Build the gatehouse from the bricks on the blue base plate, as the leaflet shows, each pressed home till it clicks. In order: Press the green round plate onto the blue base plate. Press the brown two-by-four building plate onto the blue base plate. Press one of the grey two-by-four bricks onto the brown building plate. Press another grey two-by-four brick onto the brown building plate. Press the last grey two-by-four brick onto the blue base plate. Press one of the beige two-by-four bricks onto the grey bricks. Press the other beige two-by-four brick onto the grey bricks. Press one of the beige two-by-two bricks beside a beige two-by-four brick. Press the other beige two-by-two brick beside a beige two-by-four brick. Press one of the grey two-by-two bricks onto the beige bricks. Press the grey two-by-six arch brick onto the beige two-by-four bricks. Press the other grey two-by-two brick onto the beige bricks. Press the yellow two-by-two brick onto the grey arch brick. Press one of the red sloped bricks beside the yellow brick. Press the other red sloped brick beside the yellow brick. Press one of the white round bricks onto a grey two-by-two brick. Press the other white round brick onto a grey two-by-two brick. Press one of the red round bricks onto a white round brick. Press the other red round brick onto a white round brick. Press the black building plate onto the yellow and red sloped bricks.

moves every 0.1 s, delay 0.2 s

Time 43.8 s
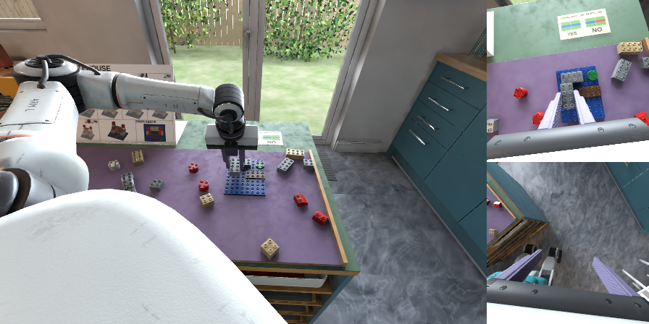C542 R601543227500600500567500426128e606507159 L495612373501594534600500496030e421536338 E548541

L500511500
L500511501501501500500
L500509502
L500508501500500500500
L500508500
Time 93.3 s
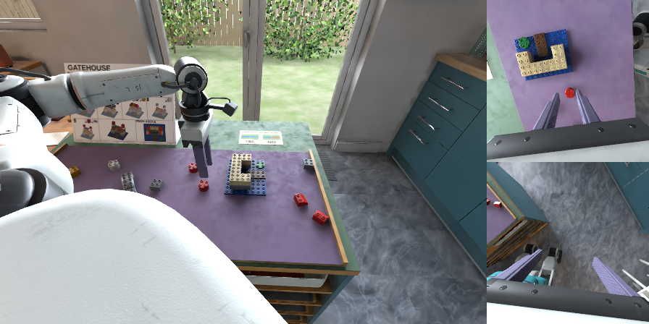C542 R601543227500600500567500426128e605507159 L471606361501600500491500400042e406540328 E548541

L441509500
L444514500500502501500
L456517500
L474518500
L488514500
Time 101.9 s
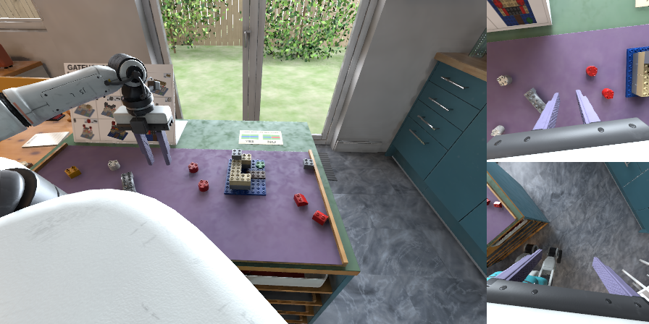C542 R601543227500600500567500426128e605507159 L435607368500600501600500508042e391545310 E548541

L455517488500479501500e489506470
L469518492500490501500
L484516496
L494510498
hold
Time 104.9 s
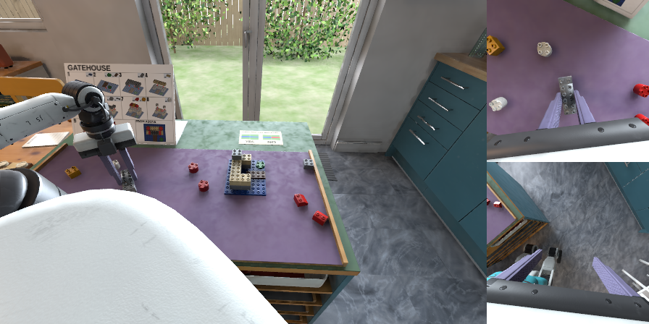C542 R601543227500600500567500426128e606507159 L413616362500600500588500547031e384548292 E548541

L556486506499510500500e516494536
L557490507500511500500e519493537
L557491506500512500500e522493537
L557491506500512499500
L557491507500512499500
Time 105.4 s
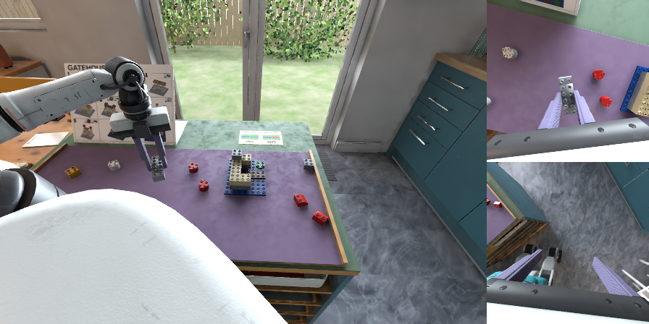C542 R601543227500600500567500426128e605507159 L437607365499600500594501534031e391545309 E548541

L557491507500511499500
L558491507500511499500
L558491506500511499500
L557492507501510500500
L556494507501507499500
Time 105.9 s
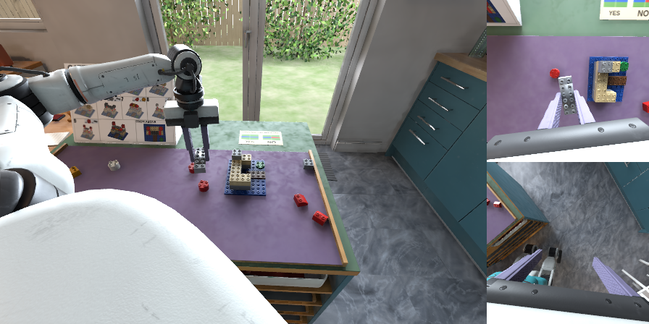C542 R601543227500600500567500426128e606507159 L473601369500600499600500509031e409539330 E548541

L552497506500505499500
L539503504
L525509503501501499500
L512510502
L503508501
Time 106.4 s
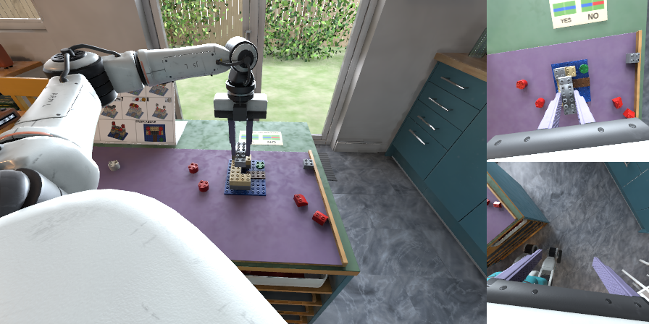C542 R601543227500600500567500426128e605507159 L501599372499600499600501497031e432535343 E548541

L500505500
L499503500
L499502500
hold
hold
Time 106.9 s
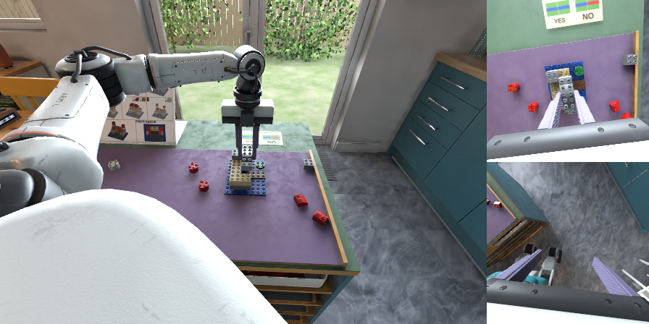C542 R601543227500600500567500426128e605507159 L504603372500600500600500497031e434536344 E548541

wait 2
L500502501
L499505502
L499509501
L499511500
L499510500501501500500e501498500
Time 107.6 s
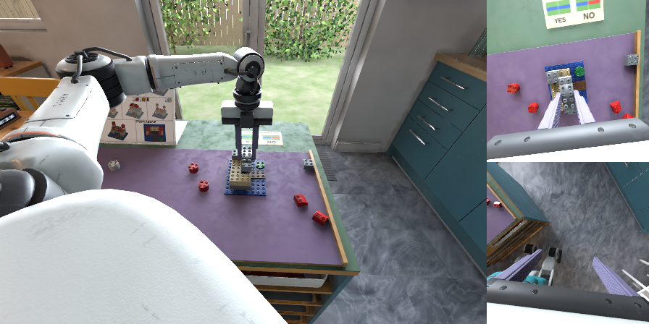C542 R601543227500600500567500426128e606507159 L504605373500600500600500497031e434536344 E548541

L499508500
L500507500500500500500
L500508500
L500509500
L500512500
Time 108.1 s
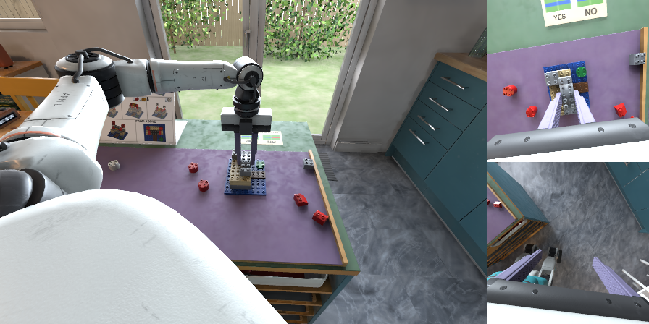C542 R601543227500600500567500426128e605507159 L503609373500600501600500496031e434536344 E548541

L500512500
L500514500
L500515500
L499514500
L499509500
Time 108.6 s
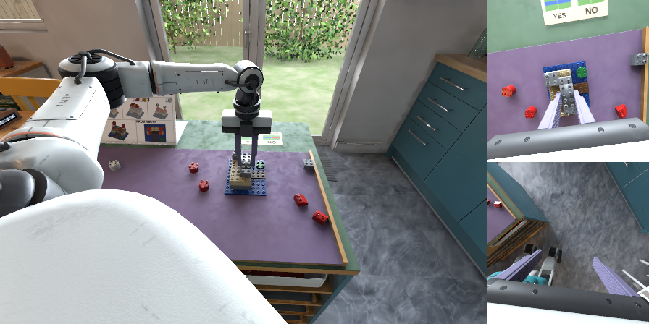C542 R601543227500600500567500426128e606507159 L504611373500600501600500496031e435537344 E548541

L500503500
L500502500
hold
hold
hold
L500500500
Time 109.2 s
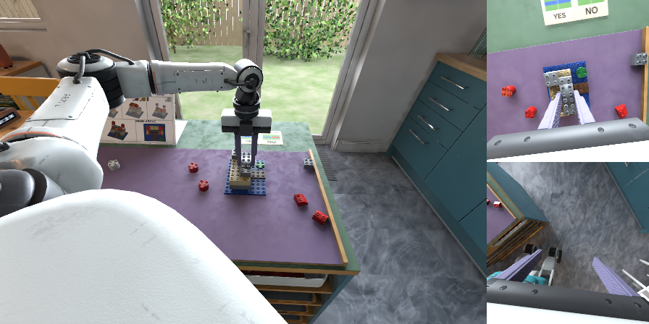C542 R601543227500600500567500426128e606507159 L503610373500600501600500496030e434536344 E548541

hold
hold
hold
L500500500500500500514
L500500500500500500511
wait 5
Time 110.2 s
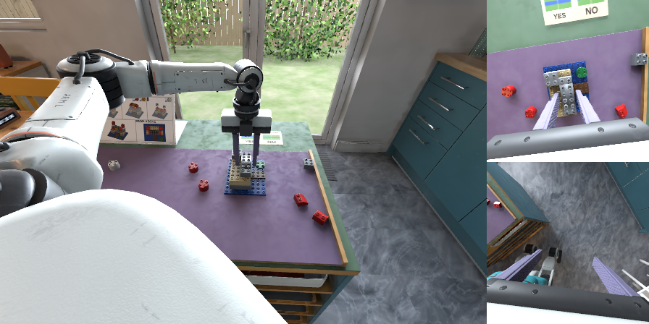C542 R601543227500600500567500426128e605507159 L503610373500600501600500496041e434536344 E548541

hold
L500496500500501500500
L501485501500502500500
L510478503501510500500
L530481508504526499500
L545489513506538498500
L548498514507544497500
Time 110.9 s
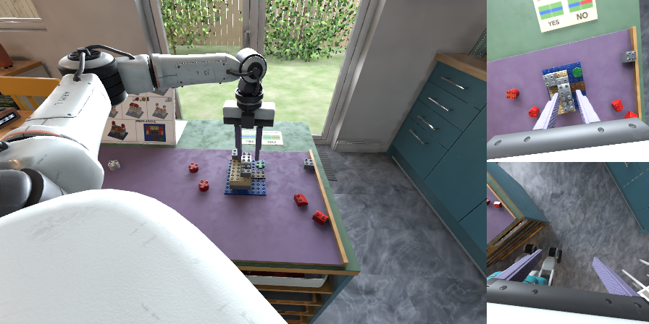C542 R601543227500600500567500426128e606507159 L507604374501600502599500483042e436535344 E548541

L546504512506546496500
L544506511506546494500
L544508511505546493500e526503502
L546509511504546493500
L548512511503543493500
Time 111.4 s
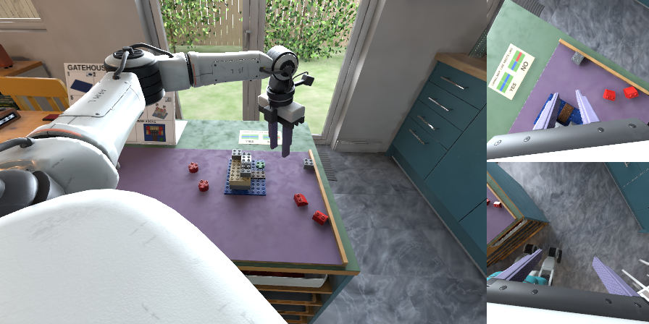C542 R601543227500600500567500426128e605507159 L530603380511599508560499420042e452535347 E548541

L548518510501535494500
L541522509500524495500
L525522506501512497500
L510517503
L503508502
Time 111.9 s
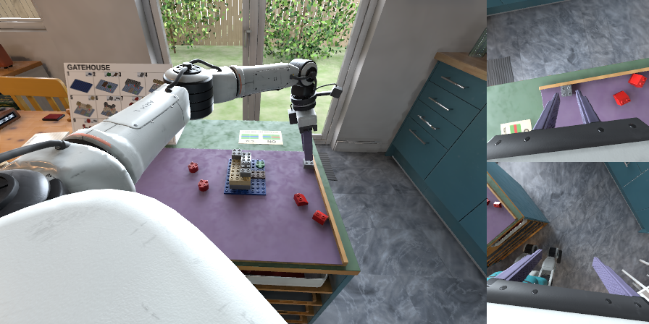C542 R601543227500600500567500426128e605506159 L556612386525597497491499400041e476541345 E548541

hold
hold
hold
hold
L500507500
L500513499
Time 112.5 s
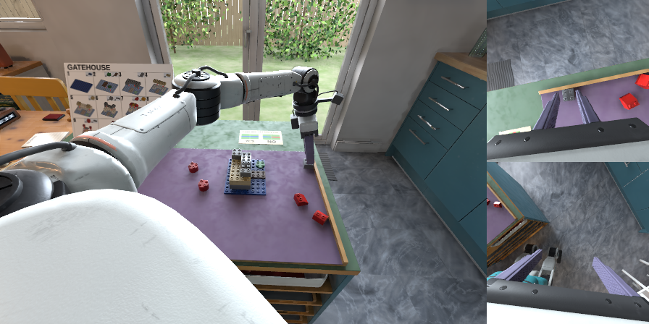C542 R601543227500600500567500426128e605506159 L558616386526597498490500400041e480544344 E548541

L500514499
L500510500
L500506500
hold
hold
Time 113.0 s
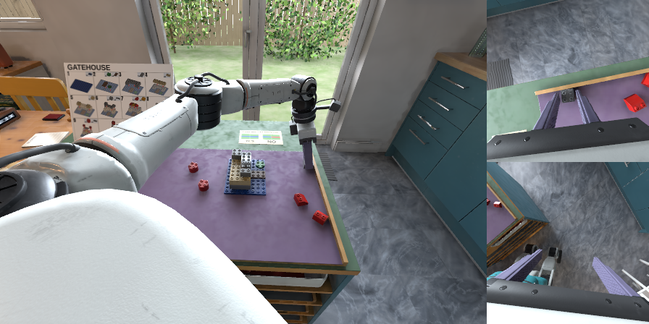C542 R601543227500600500567500426128e605506159 L557621386526597498490500400041e480546344 E548541

hold
L500500500500499500460
hold
hold
hold
hold
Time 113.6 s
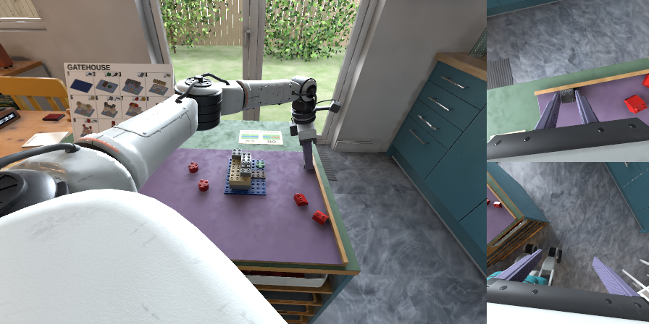C542 R601543227500600500567500426128e605506159 L558621386526597498491500400031e480546344 E548541

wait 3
L499486500
L496472498
L481465493
L464465487499499500500
L452472482
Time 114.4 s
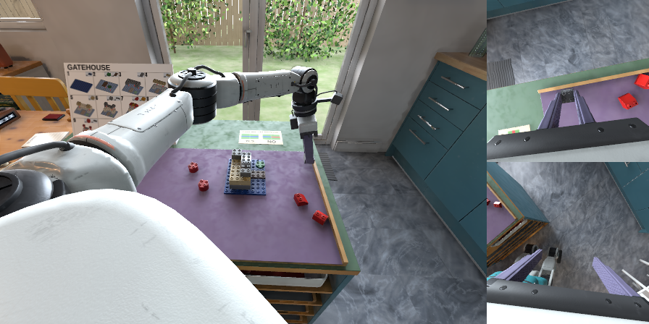C542 R601543227500600500567500426128e605506159 L557615386526597498491501400031e478543344 E548541

L446482479499499500500
L444488478499498501500
L443491478
L443492478498499500500
L443492478498499500500
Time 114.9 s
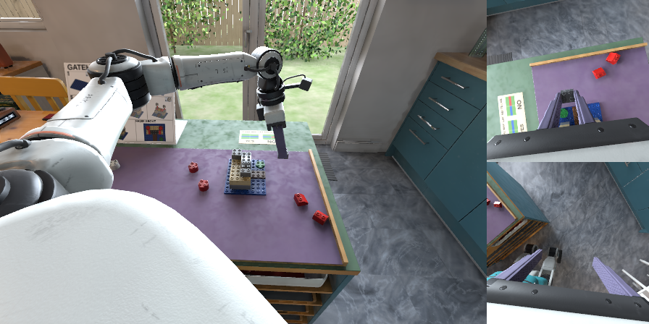C542 R601543227500600500567500426128e605507159 L532602376526596500494501400031e445537346 E548541

L444494479499499501500
L448498480499499501500
L459505484
L473510489
L487511495
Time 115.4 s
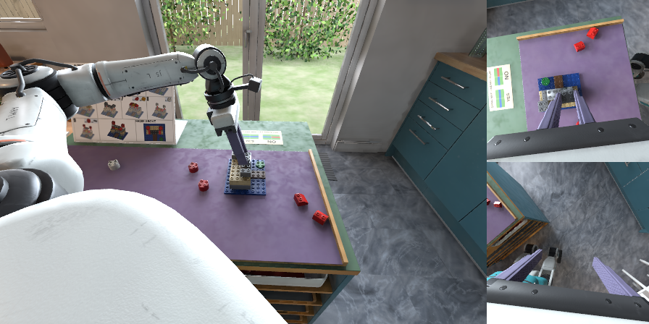C542 R601543227500600500567500426128e605507159 L499598364527596500497501400031e415539335 E548541

L496509499
L500506500
L501503500
L500502500
hold
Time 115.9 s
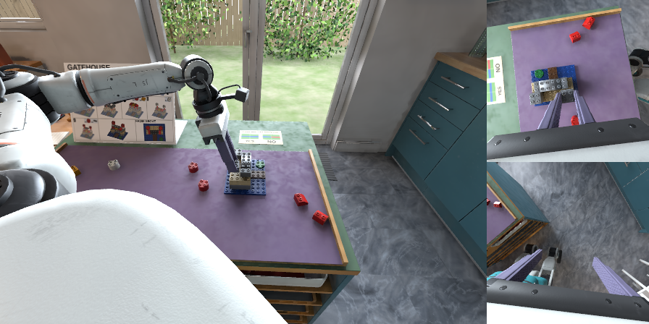C542 R601543227500600500567500426128e605506159 L494603362526597499496500400031e409539330 E548541

hold
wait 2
L500500499500500497500
L501501498500501495500
L501505498500501496500
L501510499
